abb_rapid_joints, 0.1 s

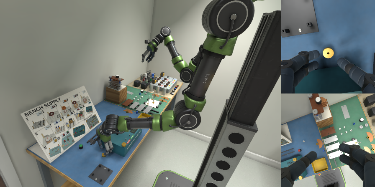R joints 17 12 128 48 -110 110, 534 -266 1243, 37 -4 -93, -26 -96 -6, 42, tips 0 -30 145, 12 29 147, -12 29 146. L joints 18 -1 77 30 -45 132, 491 311 854, 0 0 -100, 96 -26 0, 34, tips 0 26 145, 12 -25 147, -12 -25 146. Torso joints 828. Base. Camera 85 817 1556, 35 -82 -46, -90 -43 9
T_ROB_R: MoveAbsJ [16.6,11.9,127.6,47.6,-109.8,109.9], vmax, fine, tool0;
T_ROB_R: g_MoveTo 41.7;
T_ROB_R: Set_thumb [0.0,-29.9,145.3];
T_ROB_R: Set_index [11.5,29.0,146.9];
T_ROB_R: Set_middle [-11.5,28.9,146.4];
T_ROB_L: MoveAbsJ [17.7,-0.7,77.1,29.6,-45.1,131.7], vmax, fine, tool0;
T_ROB_L: g_MoveTo 34.2;
T_ROB_L: Set_thumb [0.0,26.4,145.1];
T_ROB_L: Set_index [11.5,-24.6,146.5];
T_ROB_L: Set_middle [-11.5,-25.2,146.2];
Set_torso [827.7];
Set_base [0.0,0.0,0.0];

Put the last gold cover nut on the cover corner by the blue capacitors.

T_ROB_R: g_MoveTo 41.6;
T_ROB_R: Set_thumb [0.0,-30.1,145.3];
T_ROB_R: Set_index [11.5,28.7,146.9];
T_ROB_R: Set_middle [-11.5,28.6,146.2];
T_ROB_L: MoveAbsJ [17.7,1.3,70.2,32.3,-40.8,127.9], vmax, fine, tool0;
T_ROB_L: g_MoveTo 34.3;
T_ROB_L: Set_thumb [0.0,26.5,145.1];
T_ROB_L: Set_index [11.5,-24.8,146.5];
T_ROB_L: Set_middle [-11.5,-25.3,146.1];
Set_base [0.0,0.1,0.0];
